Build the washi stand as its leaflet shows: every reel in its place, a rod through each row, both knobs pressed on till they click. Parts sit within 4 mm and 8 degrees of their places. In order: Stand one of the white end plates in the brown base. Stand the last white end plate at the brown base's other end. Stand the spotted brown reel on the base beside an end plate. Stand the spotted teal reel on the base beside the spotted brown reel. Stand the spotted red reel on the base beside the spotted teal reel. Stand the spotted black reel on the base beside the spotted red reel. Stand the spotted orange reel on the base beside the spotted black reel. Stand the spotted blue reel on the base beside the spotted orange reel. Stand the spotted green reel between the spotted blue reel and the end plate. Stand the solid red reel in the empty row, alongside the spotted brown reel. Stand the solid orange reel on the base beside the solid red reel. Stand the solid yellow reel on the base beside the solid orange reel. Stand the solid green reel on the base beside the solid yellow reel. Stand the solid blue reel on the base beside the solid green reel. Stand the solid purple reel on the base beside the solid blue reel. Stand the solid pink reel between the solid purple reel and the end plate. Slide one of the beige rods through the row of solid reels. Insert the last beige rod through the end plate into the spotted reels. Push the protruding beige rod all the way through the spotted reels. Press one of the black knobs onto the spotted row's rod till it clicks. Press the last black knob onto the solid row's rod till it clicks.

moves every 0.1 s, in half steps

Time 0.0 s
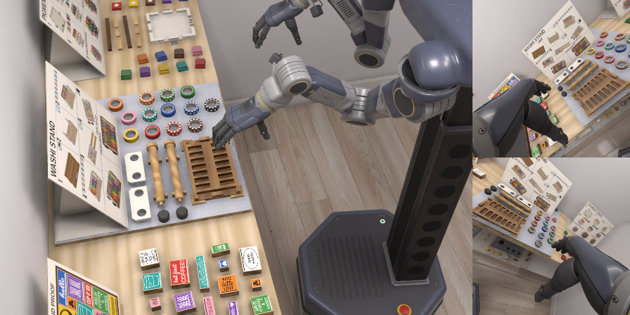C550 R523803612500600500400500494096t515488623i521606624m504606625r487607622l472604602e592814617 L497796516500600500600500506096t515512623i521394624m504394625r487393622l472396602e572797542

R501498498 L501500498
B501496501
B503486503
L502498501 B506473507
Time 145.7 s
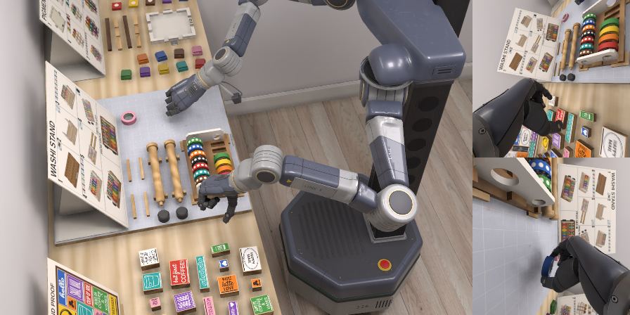C550 R446855599452580536437497422025t515518624i515573625m507543571r490540563l479539557e507801676 L480828483481594472583500445034t515487624i515420626m506456574r490460566l479461560e582801466

R538486475472518465500m500500497r500500497
R537490476469518465500t501517497i502483496m500500497r500500497l500500498
R534494479462520464500m500500497r500500497l500500498e509514505
R534496482456520462500
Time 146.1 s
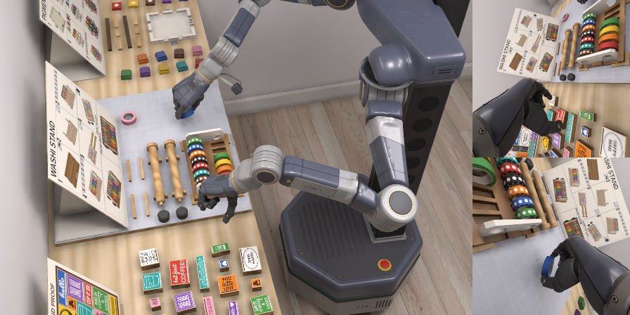C550 R455854593481597517426497433025t515518625i514573625m506543567r490540559l479539554e508803676 L479828483481594472583500445034t515487624i515420626m506456574r490460566l479461560e582801466

R536496483449520461500m500500497r500501497l500501498
R536498483442520460500
R534502485439518460500
R533506486439516460500m500501498r500501499l500501499e560558520
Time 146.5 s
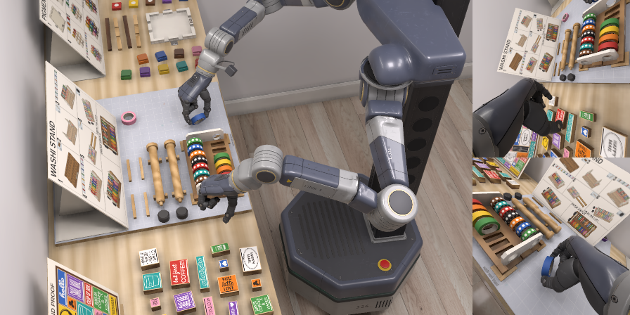C550 R464854587511596475416495446025t515518625i514573625m507543564r490541557l479540552e518815682 L480828483481594472583500445034t515487624i515420626m506456574r490460566l479461560e582801466

R533508486445516463500
R529512488455514466500
R521516491470508477500m500501499r499501499l500501499
R511516496485504490500
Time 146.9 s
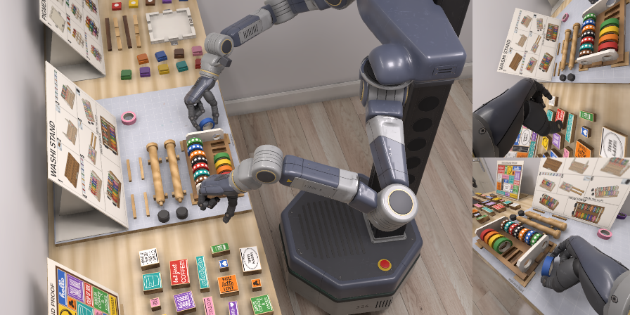C550 R470857583526580447411499455026t515518625i514573625m506545563r490542556l478542551e529826683 L480828483481594472583500445034t515487624i515420626m506456574r490460566l479461560e582801466

R506510500495502496500
R503502500498500499500
R503500500
hold
hold
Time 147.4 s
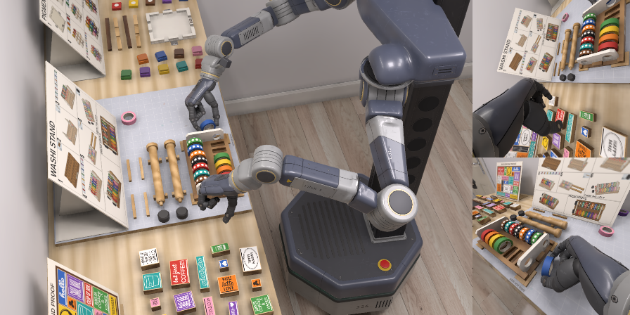C550 R470858583527579446411500455026t515518625i514573625m506545562r490542556l478542551e531827682 L479828483481594472583500445034t515487624i515420626m506456574r490460566l479461560e582801466

hold
R503498503502500501500t500508499i501492499
R503498503504500501500t499500500i500499500
R503498500509500505500t500499500i500501500
R504498498516500509500t500498500i500503500
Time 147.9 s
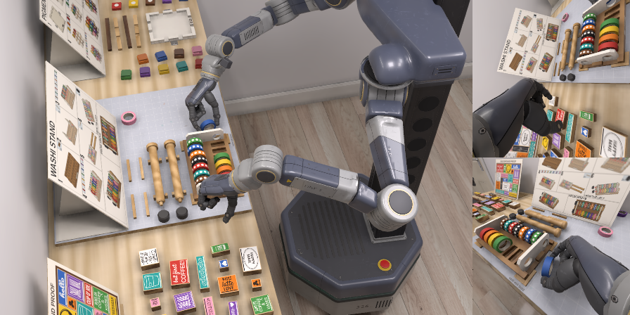C550 R470857583526582448411500455028t514516625i514574626m506545562r490542556l478542551e530826682 L480828483481594472583500445034t515487624i515420626m506456574r490460566l479461560e582801466

R505498497528500514500t500497500i500504500
R505496494535500517500t500493500i500508500m500499503r500499502l500499501e453464491
R502496494529500515500t501496500i501506500m500499506r501497503l501497503
R501496496521500510500m500500507r500499506l500499504
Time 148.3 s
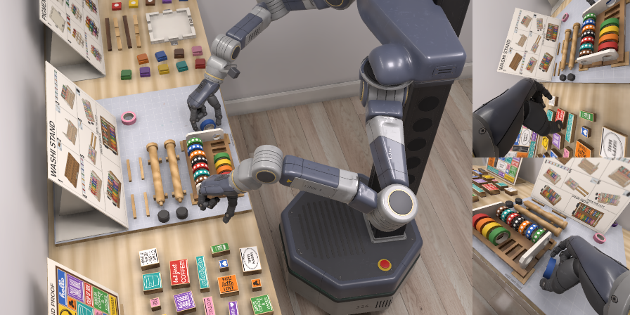C550 R470858583516593468411500455037t514511625i514581626m506544565r490541558l478541552e522820681 L480828483481594472583500445034t515487624i515420626m506456574r490460566l479461560e582801466

R503498500512500505500m500500506r500499504l501499503
R502498501m500500505r500500503l501499505
Rm500499504r500500502
Rt500501500r500500502l500500504
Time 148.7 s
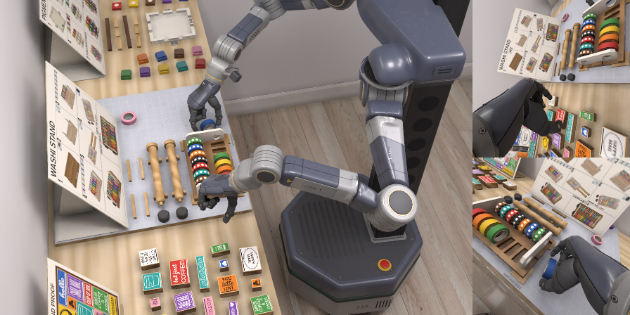C550 R470857583514595473411500455037t515511625i515582626m506544572r490540563l479539558e520819680 L480828483481594472583500445034t515487624i515420626m506456574r490460566l479461560e582801466

Rm500500502r500500502l500500502
Rr500500502
Rr500500502
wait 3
R504500501
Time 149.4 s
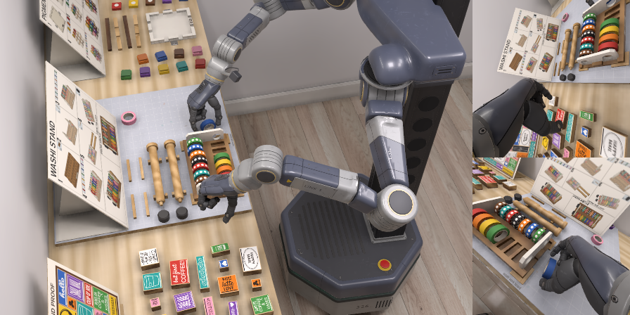C550 R470857583514595473411500455036t515512625i515582626m506544574r490540566l479539559e520819680 L480828483481594472583500445034t515487624i515420626m506456574r490460566l479461560e582801466

hold
hold
hold
R503500505499504502500t500504500i500495500
R506500508499508502500
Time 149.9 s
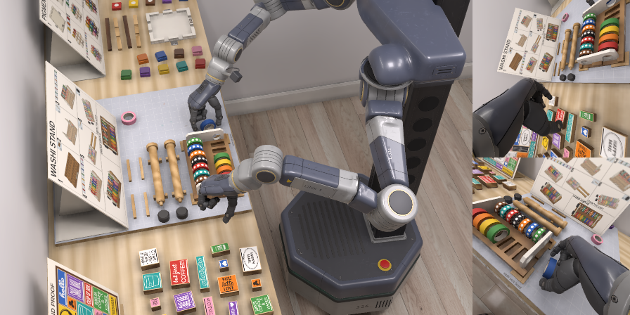C550 R470858583513595472410500456035t515513625i515581626m506544574r490540566l479539559e521820680 L479828483481594472583500445034t515487624i515420626m506456574r490460566l479461560e582801466

R505498507500506500500t500504500i500495500
R503496503t500504500i500494500
R502486501500502503500t500504500
R504470498499502507500t500504500i500494500
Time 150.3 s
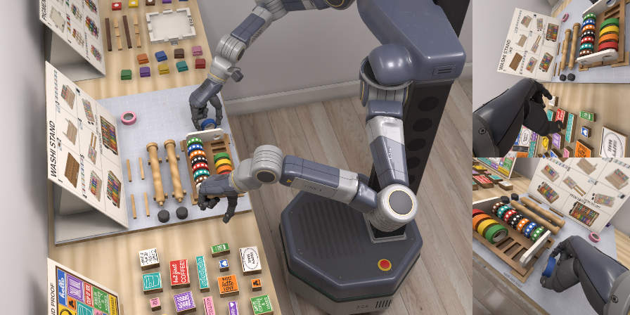C550 R471856583512595472409499459028t515517625i515575626m506544574r490540566l479539559e522820680 L479828483481594472583500445034t515487624i515420626m506456574r490460566l479461560e582801466

R509444489493504520500t500504499
R518424476490510536500t500510498i501490498m500500497r500501498l500501498
R529420454489516543500t501516497i502485496r500500497l501500497
R535430429493522542500i502484496m500500497r500500497l501500497e484534427
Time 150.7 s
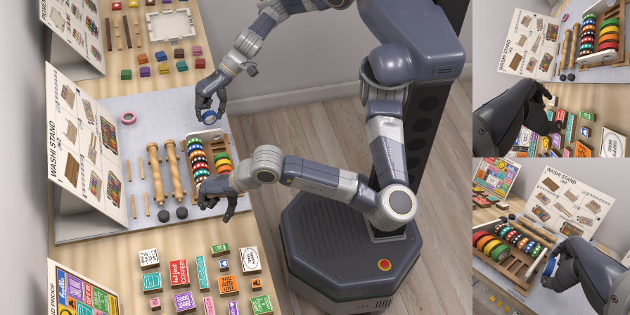C550 R474842577487593466409475467026t515518624i515573625m507544572r490540564l479539558e523825677 L480828484481594472583500445034t515487624i515420626m506456574r490460566l479461560e582801466

R534468415504522520500t501517497i502483496m500500497r500500497l501501497e442502396
R529506409517520493500t501518497m500500497r500500497l501500498e423476372
R521536418523518480500m500500497r500500497l500500498e440474371
R518558436525512474500m500500497r500500497l500500498e467482395
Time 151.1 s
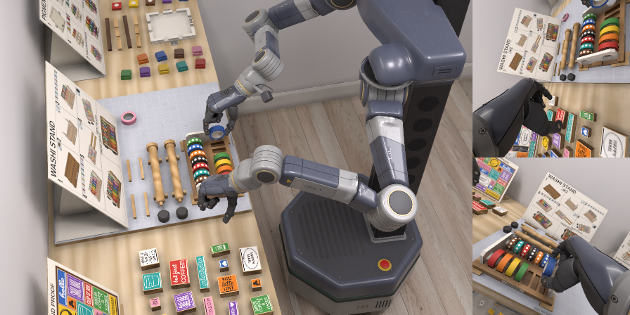C550 R479841559482596478405477479025t515518624i515573625m507544569r490540560l479539555e511823652 L479828483481594472583500445034t515487624i515420626m506456574r490460566l479461560e582801466

R514558462520506477500e488494434
R507542485508502488500t501517497m500500497r500501498l500501498e501502472
R503524497503500497500
R502508501500500500500m500500497r500501498l500501498
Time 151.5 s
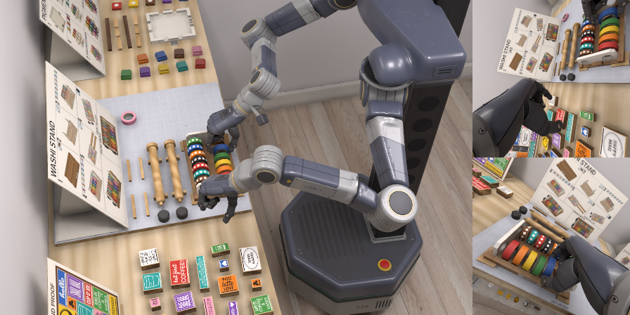C550 R481851554492599488403489480025t515518624i515573625m507544565r490541558l479540552e510822643 L480828483481594472583500445034t515487624i515420626m506456574r490460566l479461560e582801466

hold
hold
Rm500501499r499501499l500501499
hold
hold
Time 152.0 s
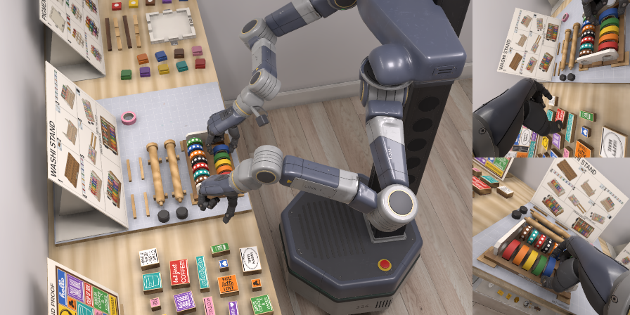C550 R481852554492599487403489480026t515518624i515573625m507545563r490542556l478542551e510823643 L480828483481594472583500445034t515487624i515420626m506456574r490460566l479461560e582801466

R500502503
R499506502503500500500
R499506502
R502504501
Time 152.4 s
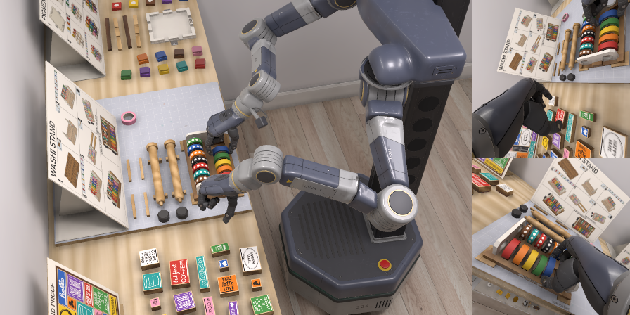C550 R481853554492599489403490480026t515518624i515573625m507545563r490542556l478542551e510822642 L480828483481594472583500445034t515487624i515420626m506456574r490460566l479461560e582801466

R503504500
R501502498
R503502500497498500500
R502502504493498499500
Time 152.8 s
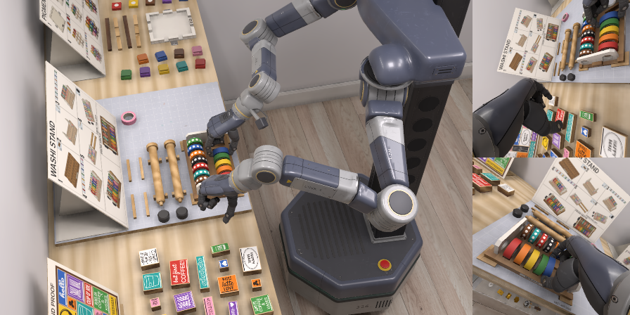C550 R481854553492599487403490479026t515518624i515573625m507545563r490542556l478542551e510823642 L480828483481594472583500445034t515487624i515420626m506456574r490460566l479461560e582801466

R501506508491500498500
R499506510489500498500
R500506506486498498500
R500504506489498498500
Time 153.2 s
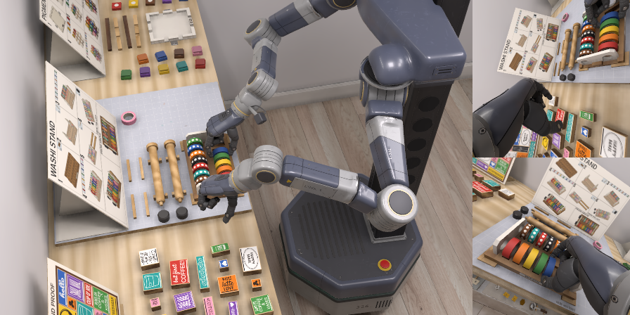C550 R481855554494597478403490479026t515518624i515573625m507545563r490542556l478542551e513826647 L480828483481594472583500445034t515487624i515420626m506456574r490460566l479461560e582801466

hold
R502500504497500500500
hold
hold
hold
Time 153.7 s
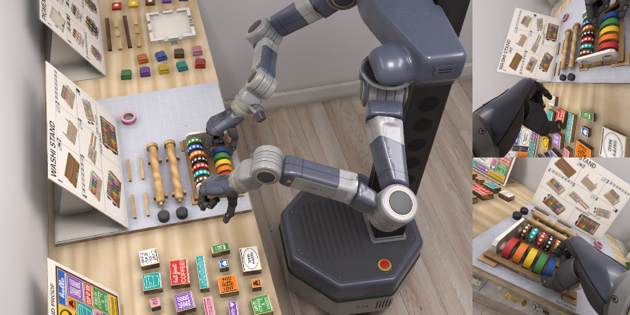C550 R481855554494597477403489479026t515518624i515573625m507545563r490542556l478542551e514827649 L480828483481594472583500445034t515487624i515420626m506456574r490460566l479461560e582801466

R502498501t501509499i501492499r500501500
Rt500499500i500499500r500500499
R503496503t500498500i500501500r500499500
R503492503t500497500i500502500r500499500
